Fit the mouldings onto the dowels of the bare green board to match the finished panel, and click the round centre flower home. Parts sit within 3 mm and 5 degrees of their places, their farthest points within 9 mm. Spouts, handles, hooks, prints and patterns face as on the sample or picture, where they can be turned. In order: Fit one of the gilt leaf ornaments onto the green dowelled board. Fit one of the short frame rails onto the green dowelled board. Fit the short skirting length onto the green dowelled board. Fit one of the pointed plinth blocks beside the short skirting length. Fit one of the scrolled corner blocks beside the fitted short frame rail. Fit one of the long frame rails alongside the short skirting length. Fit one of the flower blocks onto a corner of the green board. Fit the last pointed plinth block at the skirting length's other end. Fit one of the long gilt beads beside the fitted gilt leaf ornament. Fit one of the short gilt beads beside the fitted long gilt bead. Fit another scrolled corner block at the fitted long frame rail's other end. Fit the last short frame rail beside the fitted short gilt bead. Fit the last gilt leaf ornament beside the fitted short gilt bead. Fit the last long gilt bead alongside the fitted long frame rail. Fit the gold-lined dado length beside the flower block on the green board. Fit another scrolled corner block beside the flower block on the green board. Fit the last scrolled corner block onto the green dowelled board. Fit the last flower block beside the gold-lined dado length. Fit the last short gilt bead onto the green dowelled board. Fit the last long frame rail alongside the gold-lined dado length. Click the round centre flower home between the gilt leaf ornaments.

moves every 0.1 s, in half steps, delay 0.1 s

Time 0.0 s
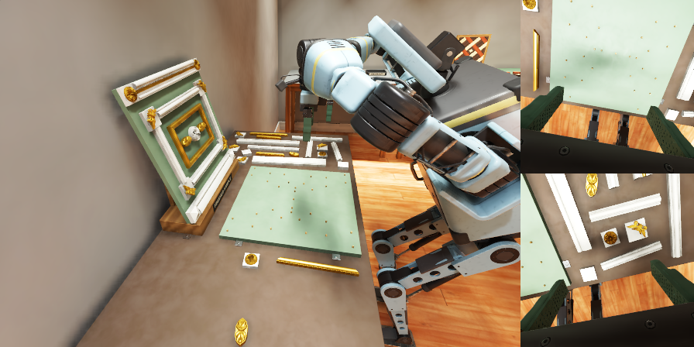C533 R573603525500600500524500597110e638534563 L534580433500600500525500597110e554542360

hold
R500502500 L500502500
Re498494500 Le500496498
R500502500e496486501 L500502500e500488498
Re494478501 Le499484496
Re492474499 Le497482496
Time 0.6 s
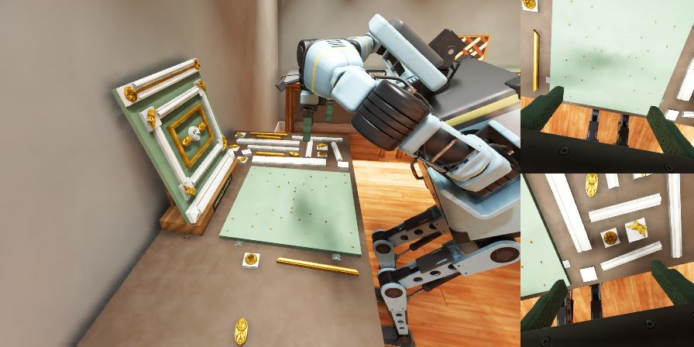C533 R573603525500600500524500597110e637533563 L534580433500600500525500597110e554541359

Re490470499 Le499478496
Re490468499 Le499474496
Re490470497 Le502474498
Re490472497 Le502478498
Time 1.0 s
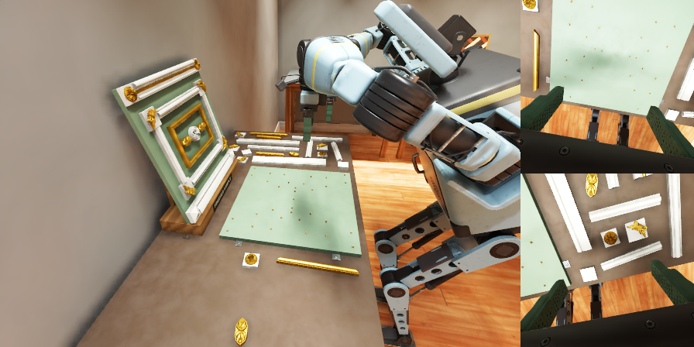C533 R573603525500600500524500597110e635526563 L534580433500600500525500597110e554536358

Re492476497 L500500500e502482498
R498498500e496480497 Le502484500
Re498490500 L500500500
R500498500
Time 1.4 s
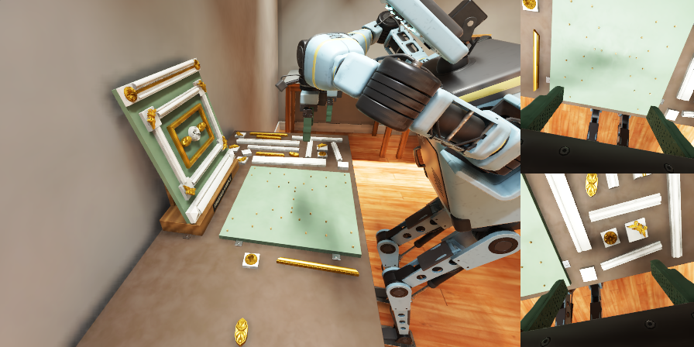C533 R573603525500600500524500597110e634521562 L534580433500600500525500597110e554532358

L500498500
hold
hold
hold
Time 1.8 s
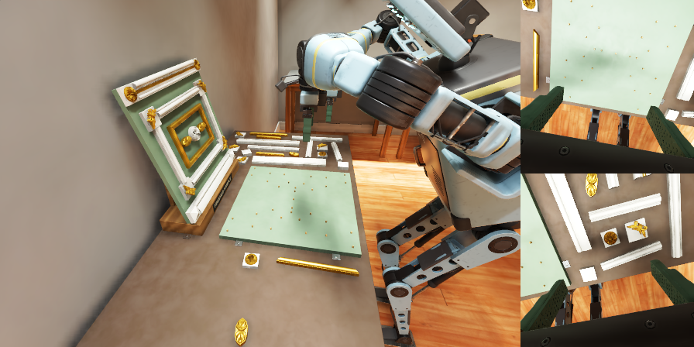C533 R573603525500600500524500597110e633521562 L534581433500600500525500597110e554531358

R509506509500504500460 L504506485
R521514521500506500460 L508514469500498500500
R537522533500510500460 L513526448500496500500
R548530544500514500460 L517534431500496500500
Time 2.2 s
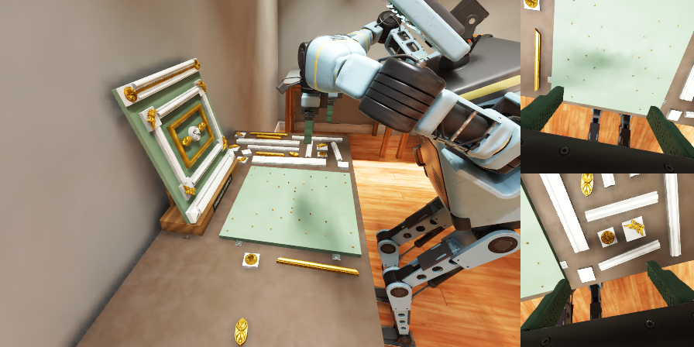C533 R574604526500600500526500597100e636522564 L534581430500600500525500597110e555532355

R560540555502518500464 L523542414500494500500
R567548564502520500500 L526550404500494500500e534528405
R572552567500520500500 L527554400500494500500
R571552565500520500500 L527552402500494500500
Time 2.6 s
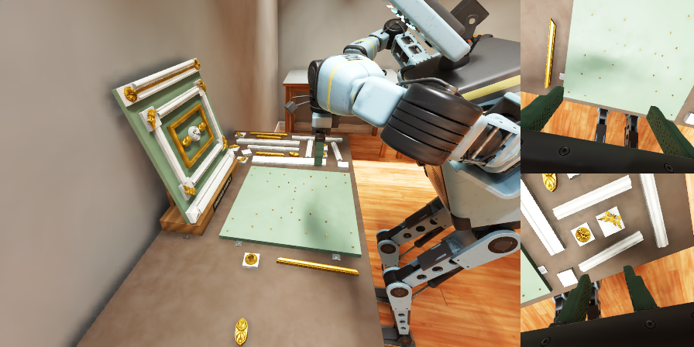C533 R587613538500600500538500593042e650531572 L539591412500600501520499598110e560538337

R559546553502516500500 L523544418498494498500
R546538542502514498500e558548508 L517536433498496498500
R539534537502512498500e539490493 L514534442500496500500
R542534539502512500500e532454482 L515540433500496500500
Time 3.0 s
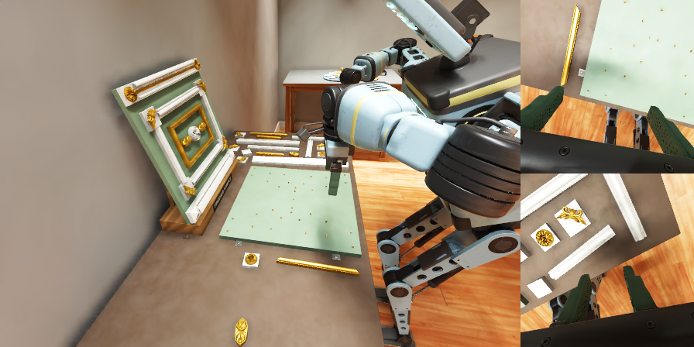C533 R600624549499600499549501587042e668548578 L544601393500600500517500599110e569547320

R548540544502514500500e528450480 L521550416498496500500
R548540542502514500500 L527560402498494500500
R537530533500510500500 L529564397500494498500
R523518521500506500500 L527568398500494498500
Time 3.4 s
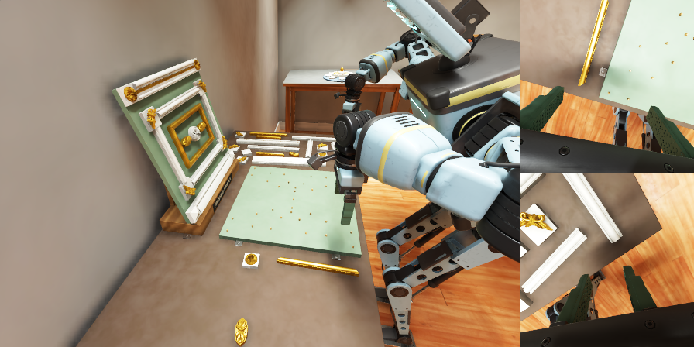C533 R608631556499600500556501583042e674539575 L548610379500600500514500599110e583557306

R509508509 L527568398500494500500
R502502502 L525564402498494500500
L523558414498494500500e590542476
L519546431498494500500e571536487
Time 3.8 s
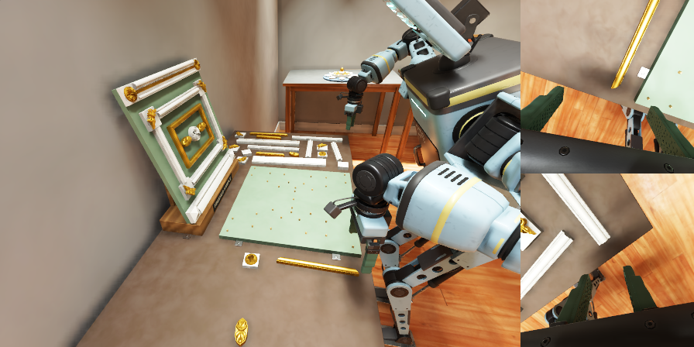C533 R612634560499600500559501581042e675537574 L555626354500600501509499600110e605569295

L513534450e551524491
L508520469500498500500
L504510487
L500502498
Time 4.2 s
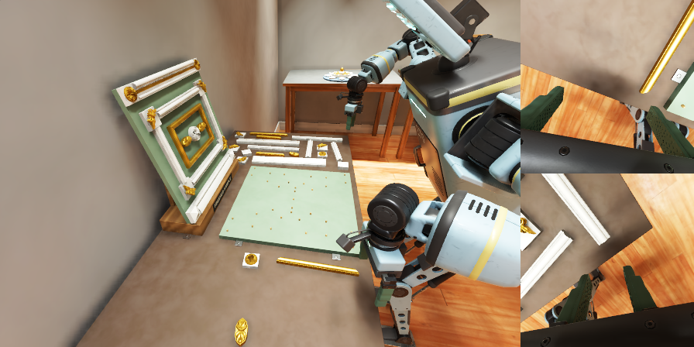C533 R612635560499600500559501581042e675537573 L558634342500600501506499600110e617575293

hold
hold
hold
R483498494
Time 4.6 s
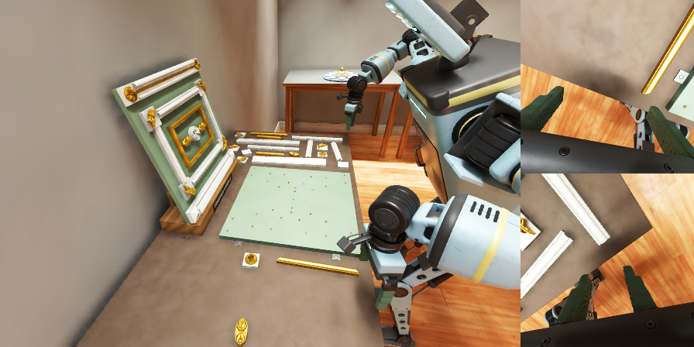C533 R612634560499600500559501581042e675537573 L558635342500600501505499600110e617575293

R466498488
R458498485
R457498483
R457498483e487592524
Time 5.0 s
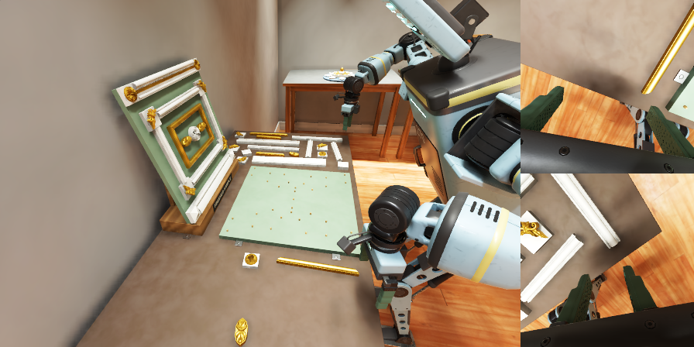C533 R606634558499600500559500581042e673544576 L558634342500600501505499600110e617575293

R462500487e493628521
R471502492e499662508
R477502493e493658495
R475498491500500500500e481614490
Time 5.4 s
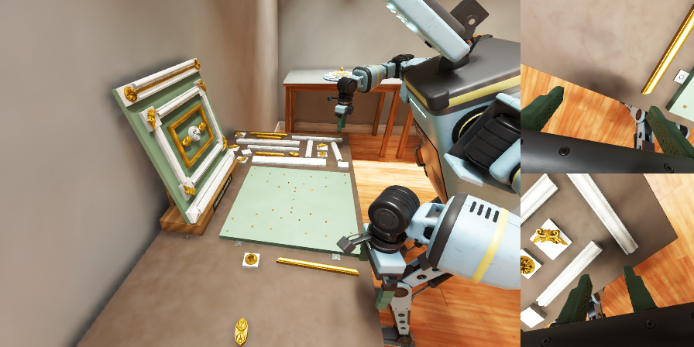C533 R598634555499600500559500581042e671570580 L558635342500600501505499600110e617574293

R476502489e471570492
R477500491
R477500491
R475500493
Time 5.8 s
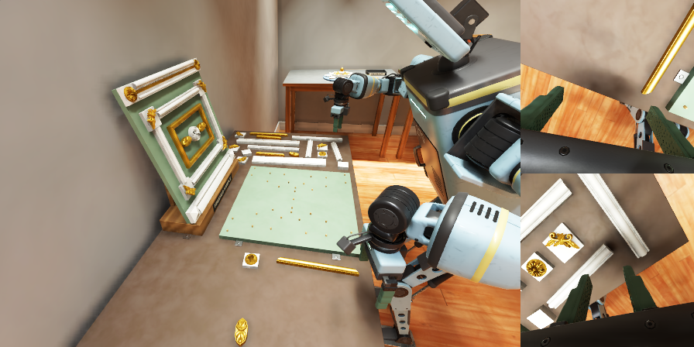C533 R592634553499600500559500581042e666588578 L558635342500600501505499600110e617575293

R477502491
R474500489
R445502481
R409504468e395554470
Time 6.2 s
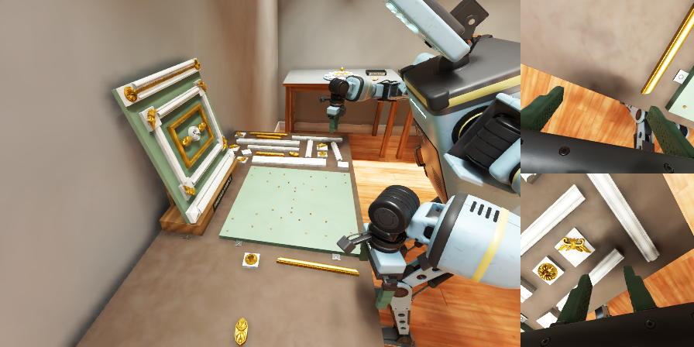C533 R587633551499600500559500581042e659596576 L558634342500600501505499600110e617575293

R388508459e381524471
R384510459500500500500e386490477
R386512459498500500500e392472478
R388514460e397470471
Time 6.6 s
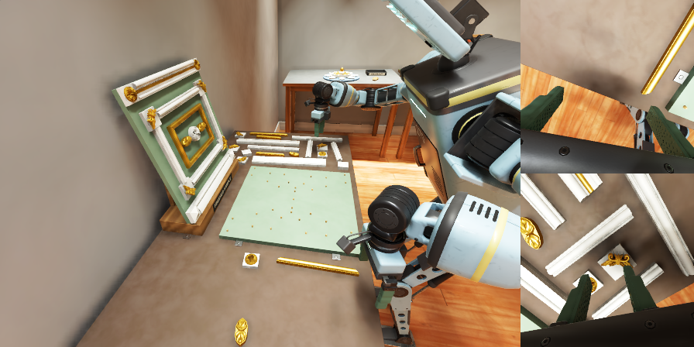C533 R564635543499600501559500581042e634601570 L558634342500600500505500600110e617574293

R397520465e410486460
R411530469e425502453
R432540477
R453546484
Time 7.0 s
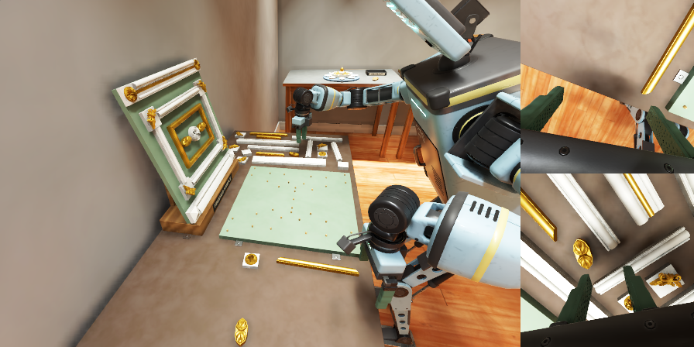C533 R542638535500600500558500581042e614598562 L558634342500600501505499600110e617574293

R475546491
R492544497
R500530502
R502512502
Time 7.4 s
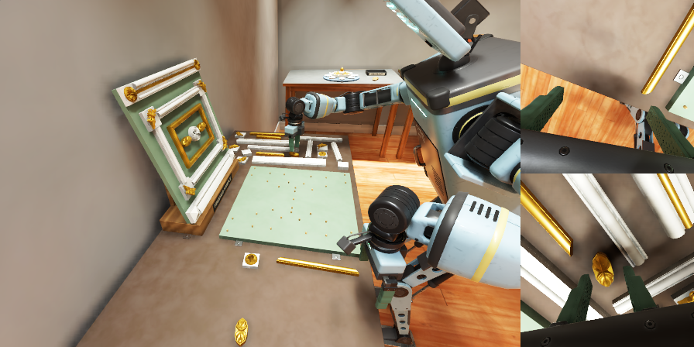C533 R536648532499600500558500581042e610601556 L558634342500600501505499600110e617574293

hold
hold
R500490500500500500492
R500482502
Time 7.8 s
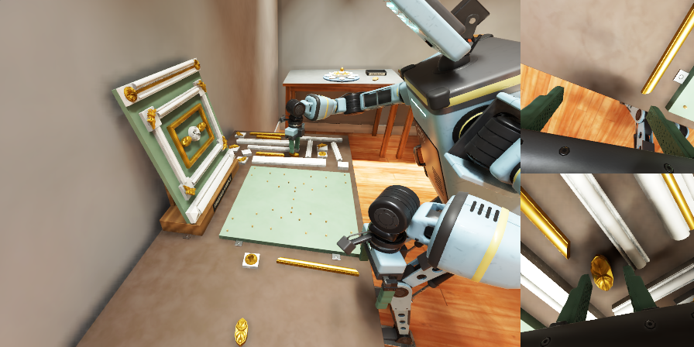C533 R536649533499600500558500581042e610602556 L558634342500600501505499600110e617574293

R500480502
R500486500
R495496495500498500500
R491508491500496500500
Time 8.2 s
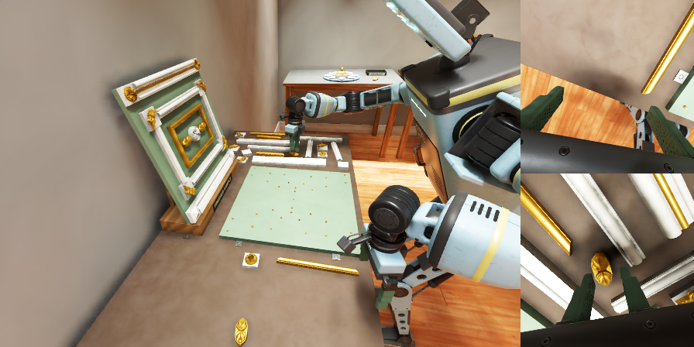C533 R536646533499600500558500581034e610601557 L558634342500600501505499600110e617574293

R493522493
R497526496
R502518500
R500506500
